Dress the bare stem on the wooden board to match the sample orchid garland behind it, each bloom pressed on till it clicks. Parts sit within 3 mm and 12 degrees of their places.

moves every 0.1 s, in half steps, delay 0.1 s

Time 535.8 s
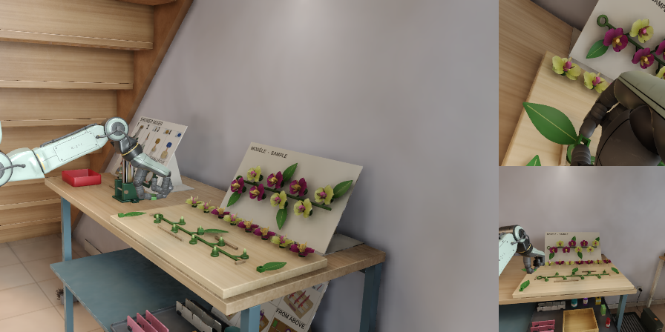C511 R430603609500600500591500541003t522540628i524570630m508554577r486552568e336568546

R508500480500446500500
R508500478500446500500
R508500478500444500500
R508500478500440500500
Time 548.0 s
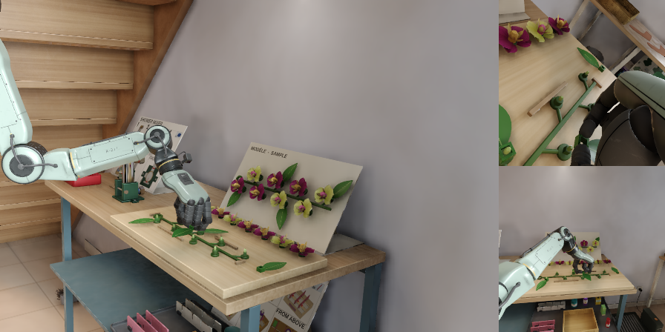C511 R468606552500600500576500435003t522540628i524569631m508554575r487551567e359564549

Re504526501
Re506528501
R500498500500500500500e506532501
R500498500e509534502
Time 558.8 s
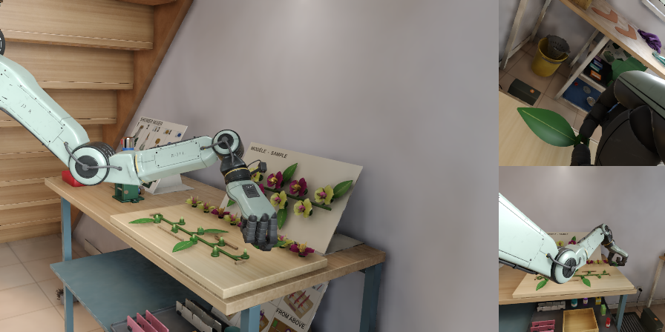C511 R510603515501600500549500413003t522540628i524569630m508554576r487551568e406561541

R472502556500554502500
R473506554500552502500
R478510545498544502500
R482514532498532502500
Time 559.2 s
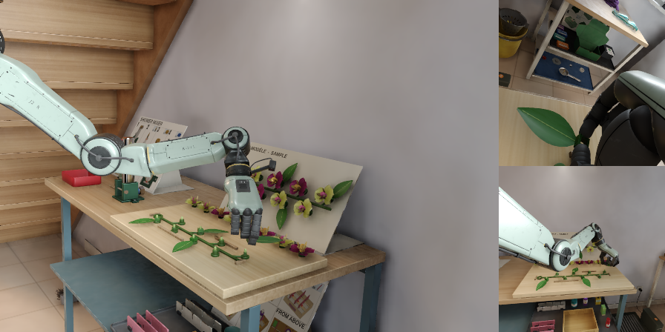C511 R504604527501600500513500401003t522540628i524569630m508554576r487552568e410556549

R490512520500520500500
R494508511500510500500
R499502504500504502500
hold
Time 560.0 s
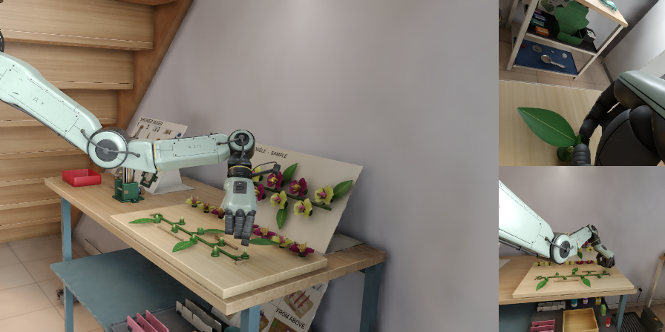C511 R502606531500600500499500400003t522540628i524569630m508554576r487552568e413552552

R500512500
R500510500
R500510500
R500510500500502500500
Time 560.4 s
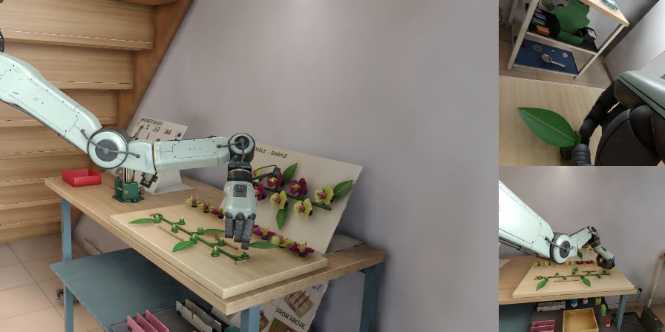C511 R502608531500600500499500400003t522540628i524569630m508554576r487552568e413552552

R500512500
R500512500
R500510500
R500510500
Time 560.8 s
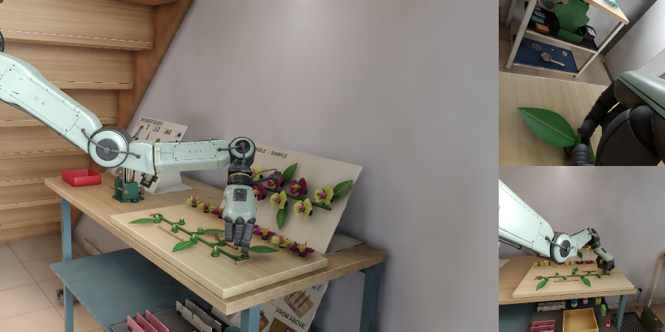C511 R502611531500600500499500400003t522540628i524569630m508554576r487552568e413552552

R500510500
R500510500
R500510500
R500512500
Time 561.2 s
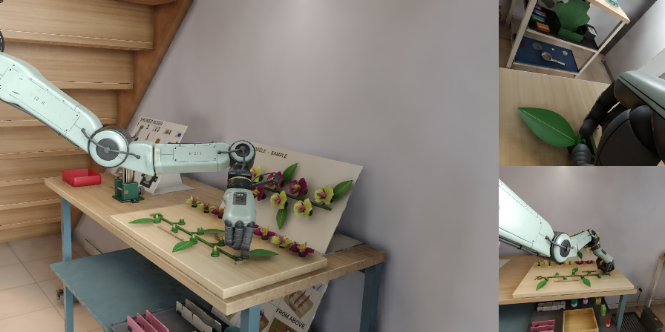C511 R502613531500600500498500400003t522540628i524569630m508554576r487551568e413551552

R500510500
hold
hold
hold
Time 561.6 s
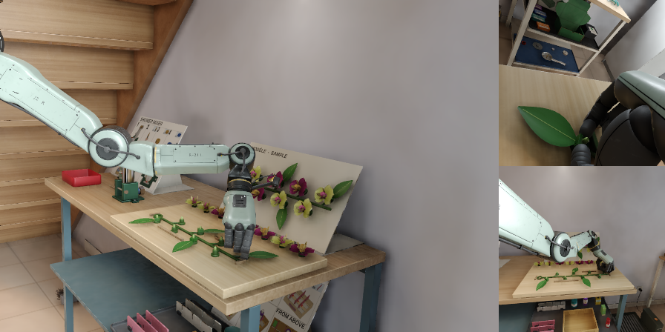C511 R503615530500600500499500400003t522540628i524569630m508554576r487552568e413551552

Rt501502499i501497498
Rt500501500i500499500
Rt500499500i500501500
hold
Rt500499500i500502500
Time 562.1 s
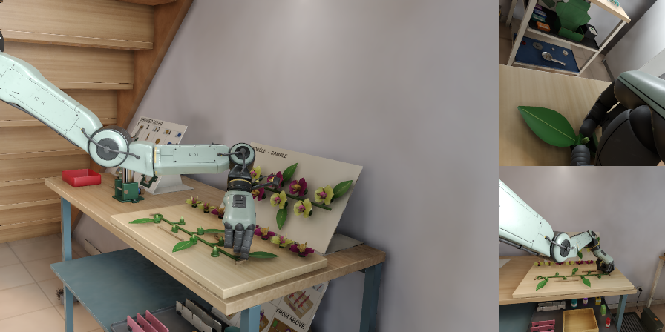C511 R502615531500600500499500400004t522539628i524570630m508554576r487552568e413551552

Rt500499500
Rt500495500i499505500
Rt500494501i498508501m500499506r500498505
Ri498509501m500500507r500497508
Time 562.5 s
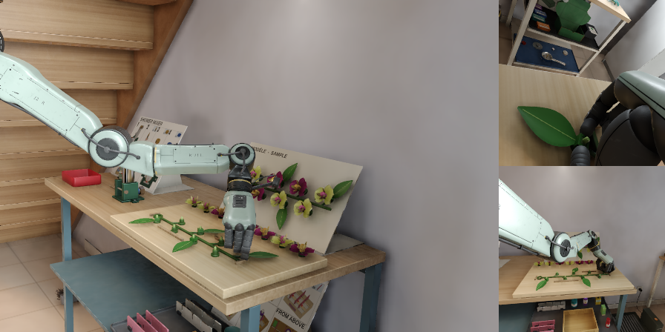C511 R502615531500600500499500400007t522537628i524572629m508554576r487552568e413551552

Rt500501500m500500507r500497508
R498498498i499506502m500500507r500499506
R500492498m500499506r500500504
R500482498
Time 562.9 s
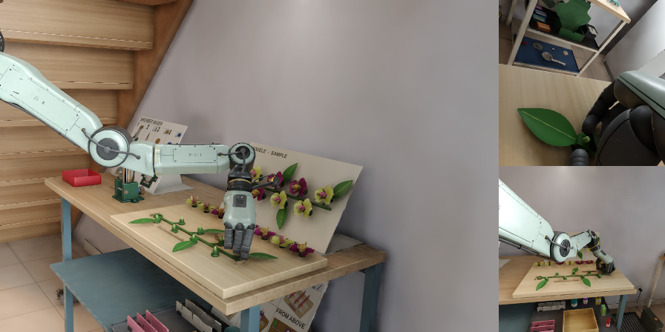C511 R503615531500600500499500400012t522534629i523578629m508553585r487548577e413552552

R500474498i500500501
R500464502500496500500i500497499m500500501r500500501
R502456510500490500500i500496499
R506454519500480500500
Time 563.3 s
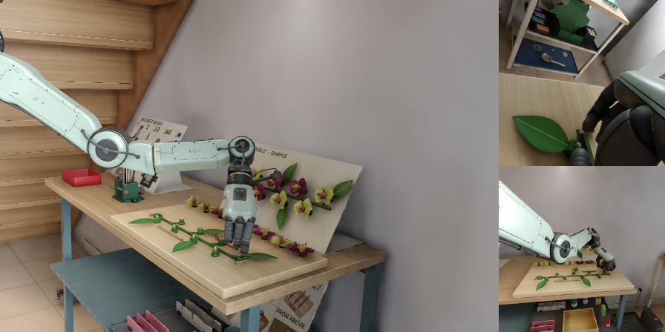C511 R502609530500600500500500400013t522535628i523581631m508552589r487548579e413552552

R507454529500470500500i500498500
R511462539500460500500
R515482548500450500500
R516498552500444500500
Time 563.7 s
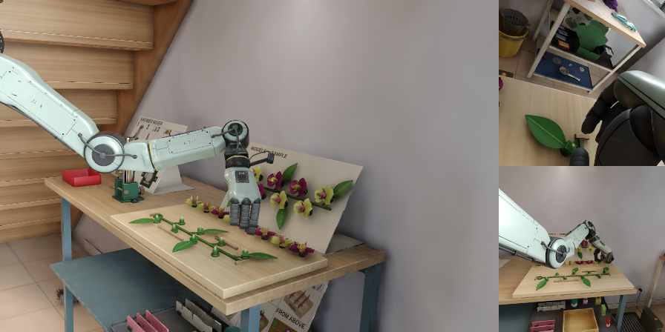C511 R504599537500600500522500402011t522535628i523578631m508552589r487548580e409556554

R516502552500442500500
R516500552502442500500
R516500552502444500500
R516500552502444498500
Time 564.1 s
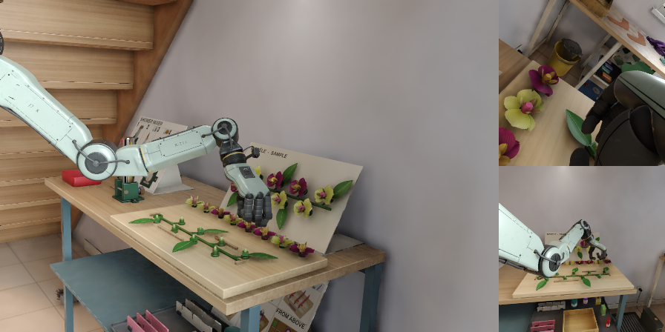C511 R508599548499600500561500421011t522535628i523578631m508552589r487548580e404562555

R516502554502442498500
R515500550502446500500
R512500543502454500500
R510500533502462498500
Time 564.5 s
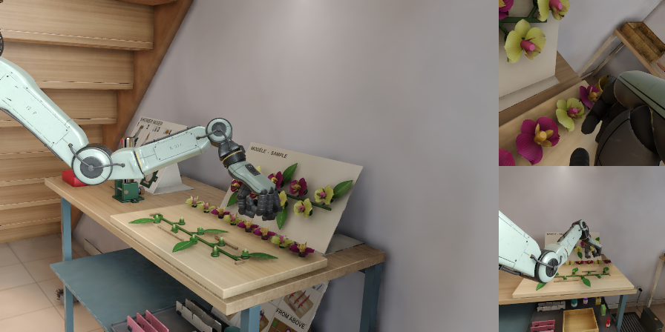C511 R511599560499600499588500453011t522535628i523578631m508552589r487548580e401564555

R508502523502474498500
R505502513502484500500
R501500506
hold
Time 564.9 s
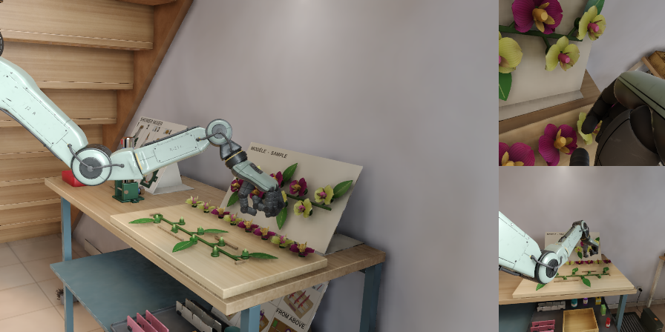C511 R513599565500600499596500473011t522535628i523578631m508552589r487548580e401565555

R500500500
hold
R504508501
R513520504
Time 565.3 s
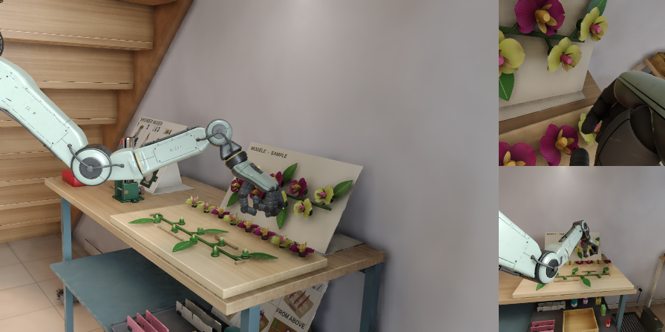C511 R513599565500600500596500474011t522535628i523578631m508552589r487548580e401565555

R520528507
R517532505
R511530504
R504526501
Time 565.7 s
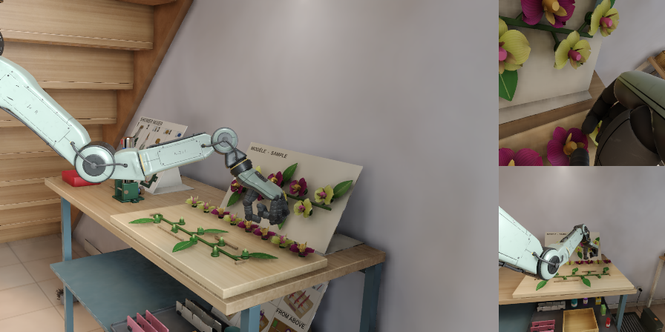C511 R517606566500600500596500473011t522535628i523578631m508552589r487548580e403563555

R500520500
R500516500
R500510500
hold
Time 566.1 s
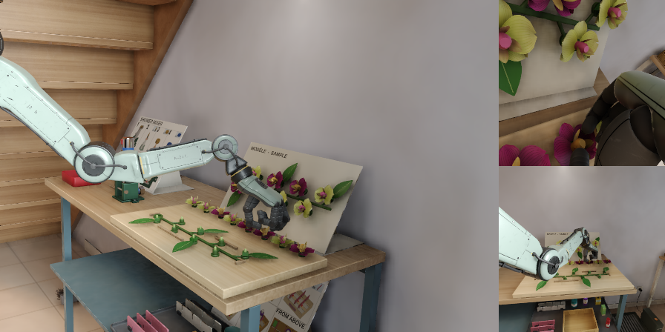C511 R517610566500600500596500473011t522535628i523578631m508552589r487548580e403563555

R500500500
Ri500498500
Rt500504500i500495500
hold
Ri501495500
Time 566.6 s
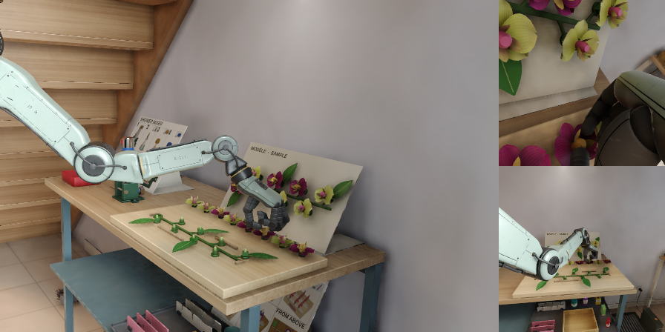C511 R517610566500600500596500473007t522537628i524574631m508552589r487548580e403563555

Rt500502500i501495500
Ri501495500
Rt500502500i500495500
Rt500503500i500495500
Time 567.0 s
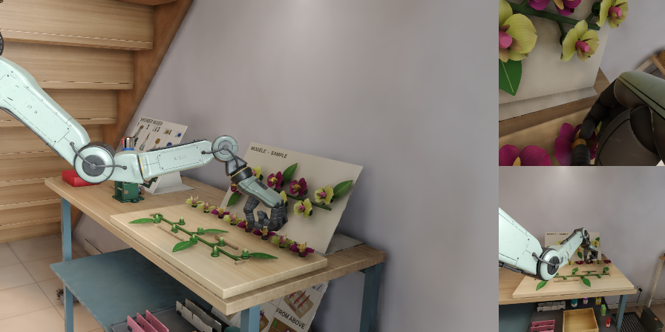C511 R517610567500600500596500473001t522540628i525568631m508552589r487548580e403563555

Rt500499500i500499500
Rt500502499i500498498m500500499r500500499
Rt501504498i501496497m500500496r500500497
Rt501506497i501495497r500500496
Rm500500496r500500496
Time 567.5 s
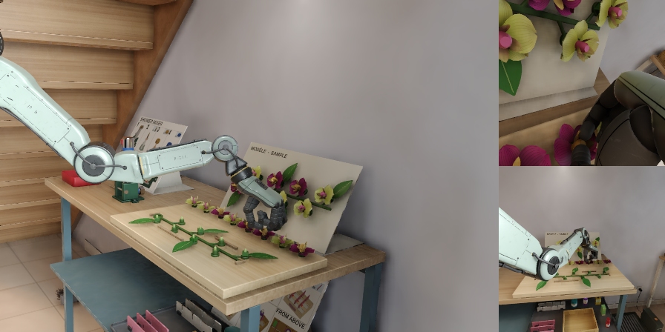C511 R517610567500600500596500473001t522540629i525567631m508553588r487548578e403563555

Rt501507497i501494497m500500496r500500497
Rm500500496r500500497
Rm500500496r500501497
hold
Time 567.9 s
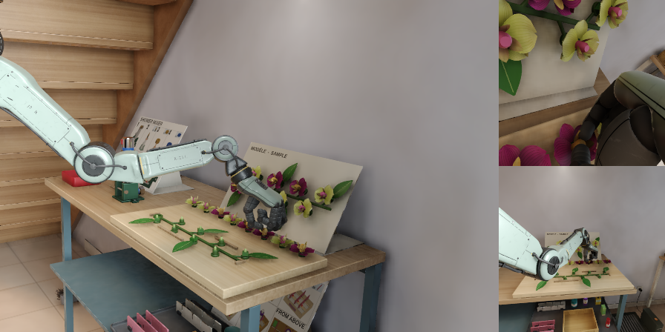C511 R517610566500600500596500473001t522540629i525567631m508553582r487548574e403563555

Rm500500496r500501497
R500494500
R500484500m500501497r500501497
R500472500
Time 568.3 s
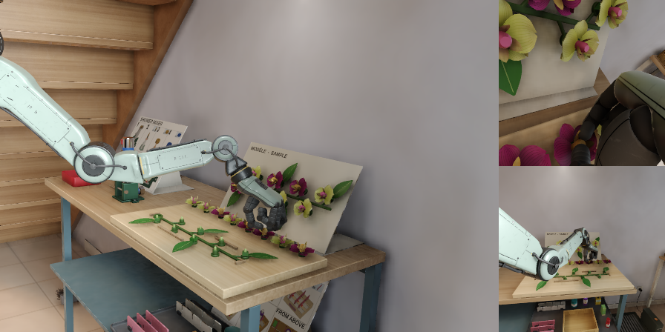C511 R517610566500600500596500473001t522540629i525567631m508553578r487550570e403563555

R498462500
R489456504r500502499
R473454509
R452460515
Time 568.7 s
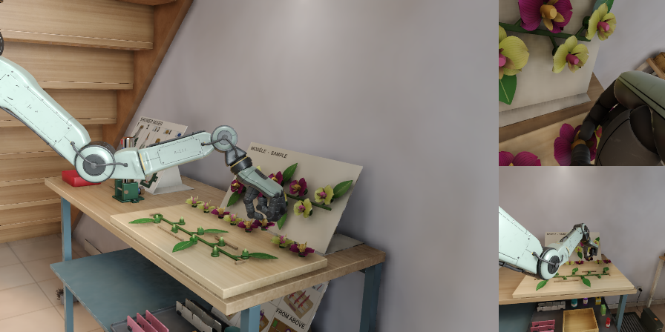C511 R516602567500600500596500473001t522540629i525567631m508554576r487551568e403563556

R435468520
R415482526
R400494531
R394502534
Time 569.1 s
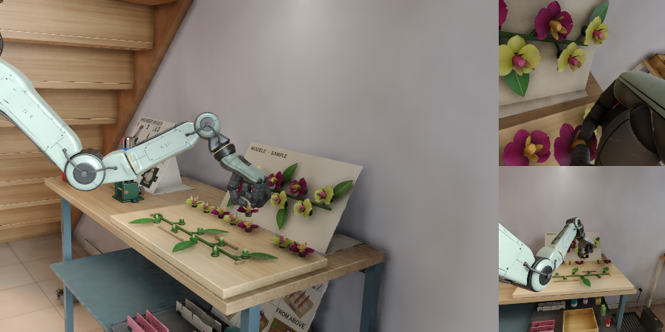C511 R503595571501600500596499473001t522540629i525567631m508554576r487552567e394570557

R394502534
R394502534
R394504532
R392504534
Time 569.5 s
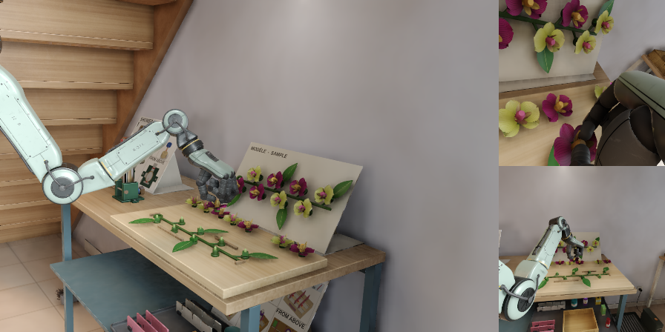C511 R480594579502600500596498473001t522540629i525567631m508554576r487552567e378580558

R394502534
R394502534
R394502532
R406506528
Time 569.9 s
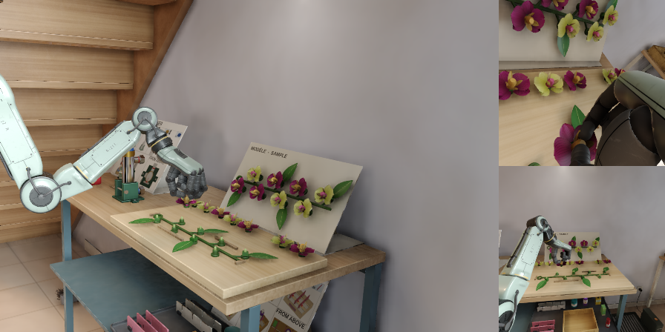C511 R456595586502600500596499473001t522540629i525567631m508554576r487552567e362586558

R421512525
R443514519
R460514514
R479510508
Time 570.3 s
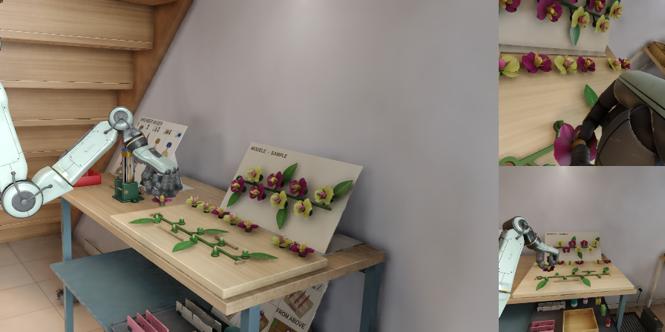C511 R439596591501600500596499473001t522540629i525567631m508554576r487552567e351589556

hold
R500500500
hold
R500500500
